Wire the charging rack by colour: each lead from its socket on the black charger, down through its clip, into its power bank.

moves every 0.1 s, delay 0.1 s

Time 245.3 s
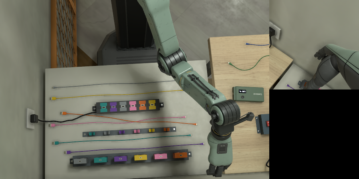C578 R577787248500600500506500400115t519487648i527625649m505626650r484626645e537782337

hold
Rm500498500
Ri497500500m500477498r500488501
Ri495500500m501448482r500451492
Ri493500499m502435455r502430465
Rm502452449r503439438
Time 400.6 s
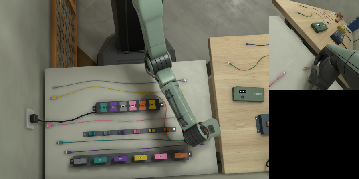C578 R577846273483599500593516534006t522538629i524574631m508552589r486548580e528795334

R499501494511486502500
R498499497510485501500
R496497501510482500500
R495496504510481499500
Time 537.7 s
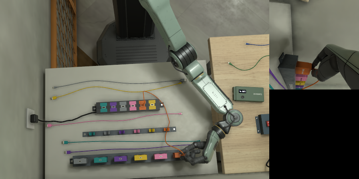C578 R556829245407533486503469405000t515543647i523570650m508554579r485557608e553806350

R518492504501501502500t506489502m500500507r502489474
R520488507501500502500t503494501i499505500m500500503r501494479
R522483510501500501500t501500501i499501501m499500503
R522481511502501501500m499500503r500499493
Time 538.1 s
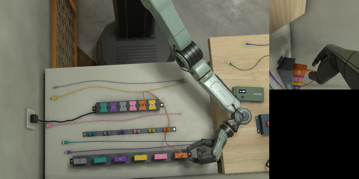C578 R564824248406531487503470405011t519535649i521577650m508554584r486548584e559801349

R517484509r500500496
R511490506501500500500m500500502
R505495503m500500502
hold
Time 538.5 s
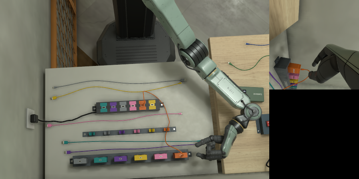C578 R569819250406531488503472404010t519536649i521577650m508554588r486548580e562798350

Rm500499502
hold
R500500499
R496501497500499498500
R491503495501498495500
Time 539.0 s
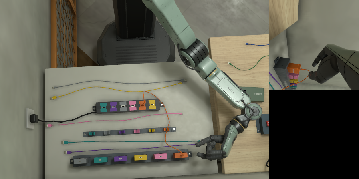C578 R569819250406531488503472404010t519536649i521577650m508553589r486548580e561799350

R485506491502497492500
R481507488502496490500
R480506489501496491500
R481506492501497493500
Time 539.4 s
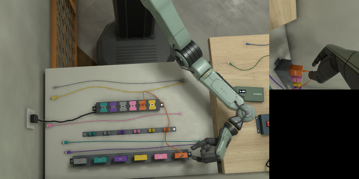C578 R563822246411544484504474404009t519536649i521577650m508553589r486548580e554807351

R484506496500498496500
R487505498500499498500
R488505499
R489504499
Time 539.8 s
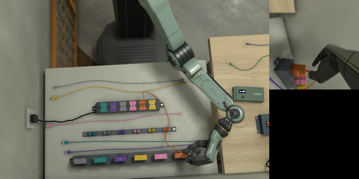C578 R556825244415549482505474404009t519536649i521577650m508553589r486548580e549811352

R492503499
R495502500
hold
hold
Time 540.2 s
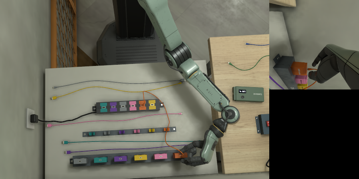C578 R553826244414549482505474404009t519536649i521577650m508553589r486548580e547812353

R500500500
hold
Rt500503500i500497500
Rt500506500i501494500
Ri501494500
Rt500506500i501494500
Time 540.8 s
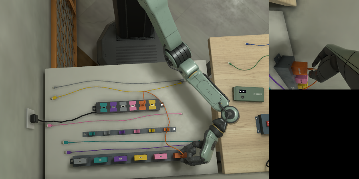C578 R553826244414549482505474404002t519541649i521572651m508553589r486548580e547812353

Rt500505500i501494500
Rt500505500i501494500
Rt500505500i501494500
Rt500502499i500497499
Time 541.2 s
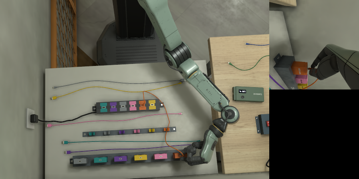C578 R553826244414549482505474404000t519545650i522566651m508553589r486548580e547812353

Rt501511496i501489496m500500498r500500498
Rt502519494i503480493m500500496r500500496
Rt503526491i504478491
Ri504479491m500500496r500500496
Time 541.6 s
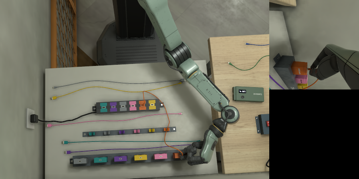C578 R553826244414549482505474404000t519545649i523562650m508553586r486548577e547812353

Rt503526491i504479491m500500496r500500497
Rr500500497
Rm500500496r500501497
hold
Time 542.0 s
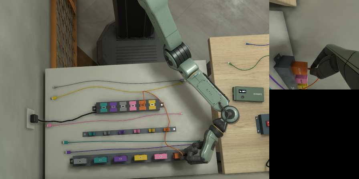C578 R553826244414549482505474404000t518547649i522563651m508553582r486549573e547812353

Rm500500496r500501497
hold
Rm500500497r500501497
Rm500501498r500501497
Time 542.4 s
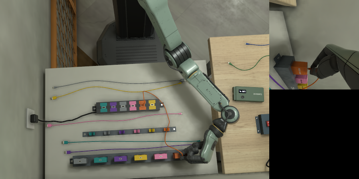C578 R553826244414549482505474404000t518547649i522563651m508553578r486550570e547812353

hold
hold
R500501500497500500500
R500503501495500500500
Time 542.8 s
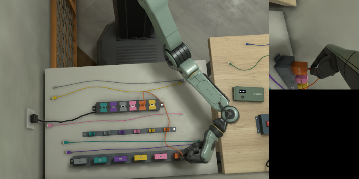C578 R553826244414548481505472404000t518547649i522563651m508554576r486551568e547813353

R500503501495500500500
R501504500495500500500
hold
R500503500
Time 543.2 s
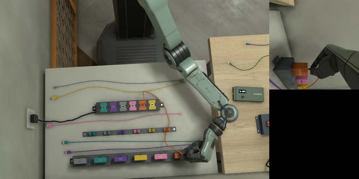C578 R553827244414547478505466406000t516548649i522564651m508554576r486551568e547814354

hold
hold
R499504500497499499500
R500505501494499499500
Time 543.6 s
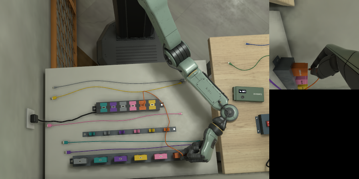C578 R553827244415547477506464407000t515548649i522564651m508554576r486551568e546815355

R500506502493500500500
R499506501493500500500
R499506500496500499500
hold
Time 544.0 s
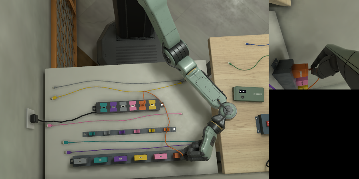C578 R553827244415545472505455411000t514550648i522565651m508554576r486551568e546816357

R499505500500500500500
hold
hold
R498506499501500496500
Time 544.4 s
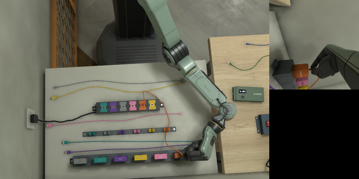C578 R553827244415545472505455411000t513550648i522565651m508554576r486551568e546816357

R497507499501500493500
R497506500501500492500
R497506500502500493500
R499507500501500500500
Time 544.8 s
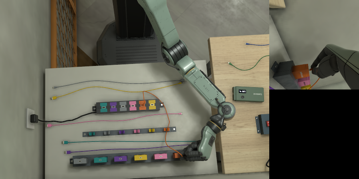C578 R553828244420553472501455411000t512552647i522566651m508554576r486551568e544817357

R501508500500500507500
R502508500500500510500
R502508500501500510500
R500507500501500504500
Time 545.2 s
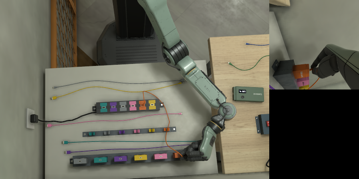C578 R553828244414543472506455411000t511553647i522566651m508554576r486551568e546816357

R498505501501500498500
R498505501501500497500
hold
hold
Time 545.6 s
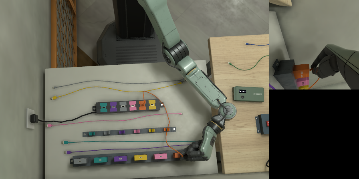C578 R553828244415544472505455411000t511553647i522566651m508554576r486551568e546816357

R498506501501500496500
R497507501501500492500
R496506501502500492500
R497506501502500494500
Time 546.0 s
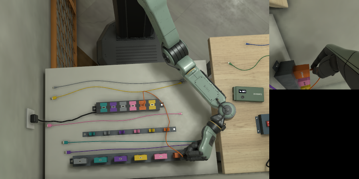C578 R553828245419552472502455411000t510554646i522566651m508554576r486551568e545817357

R499506501501500500500
R501508501500500507500
R501508500500500510500
R501508500501500510500
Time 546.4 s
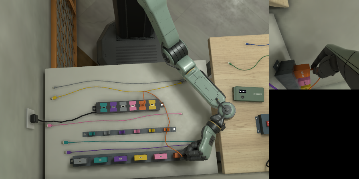C578 R553829244415544472506454411000t509554646i522566651m508554576r486551568e545817357

R500507501501500504500
R498505501501500498500
R498505501501500497500
hold
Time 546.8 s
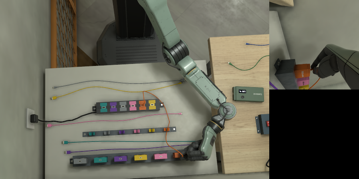C578 R553829245415544472506455411000t509554646i522566651m508554576r486551568e546816357

hold
R497505501501500494500
R496504501502500490500
R496504501502500489500
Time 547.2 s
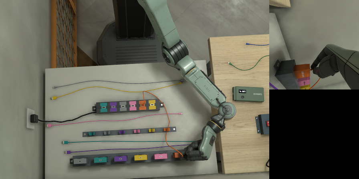C578 R553829245419552472502455411000t509555646i522566651m508554576r486551568e545817358

R497505501502501491500
R498506501501501499500
R500508500500500507500
R502508500500500510500
